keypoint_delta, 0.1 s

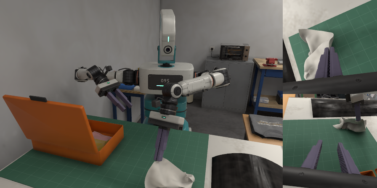R -80 408 930, 67 57 -47, -58 0 -82, 42. L 57 492 645, -22 88 -42, -82 6 56, 2. Base. Camera 629, 0 34 94, 100 1 0

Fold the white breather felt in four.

R499507502505491498506491497 L509465510502501500509499494 B500500500
